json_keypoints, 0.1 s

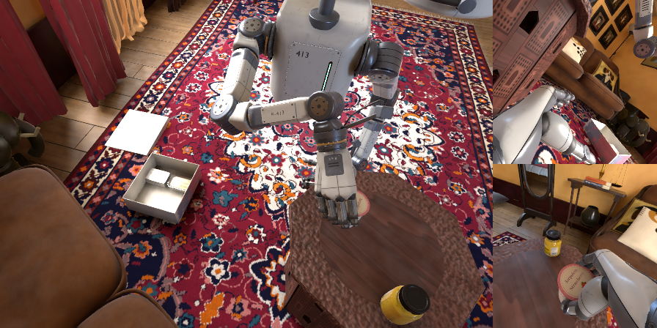R 485 155 531, 4 43 -90, 99 9 9, 52, tips 15 13 125, 21 81 125, 4 80 126, -12 75 122, -28 76 109. L 161 68 205, 10 -99 -9, -97 -8 -23, 96, tips 15 12 123, 21 -106 124, 4 -106 125, -13 -107 122, -28 -104 102. Camera 843 16 1072, -59 -15 -79, -29 96 3
{"right": {"points": [479.6, 103.9, 639.6, 449.1, 152.0, 528.0, 520.7, 158.3, 534.5], "thumb": [15.0, 13.3, 124.6], "index": [20.6, 80.6, 125.3], "middle": [3.6, 80.3, 125.9], "ring": [-12.4, 74.6, 121.8], "little": [-27.7, 76.3, 109.5]}, "left": {"points": [148.8, 187.1, 216.0, 105.0, 63.6, 191.7, 217.4, 72.8, 218.7], "thumb": [15.0, 12.0, 123.1], "index": [21.1, -105.7, 124.2], "middle": [4.0, -106.2, 125.3], "ring": [-12.6, -106.9, 121.5], "little": [-28.1, -104.4, 102.2]}}

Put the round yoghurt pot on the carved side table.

{"right": {"points": [482.9, 157.6, 631.8, 455.1, 204.0, 520.9, 511.4, 213.5, 525.6], "thumb": [16.5, 34.6, 121.4], "index": [20.2, 68.5, 124.1], "middle": [3.9, 72.2, 124.5], "ring": [-12.4, 74.3, 121.8], "little": [-27.6, 76.2, 109.5]}, "left": {"points": [148.9, 187.1, 216.0, 105.0, 63.6, 191.7, 217.5, 72.8, 218.8]}}
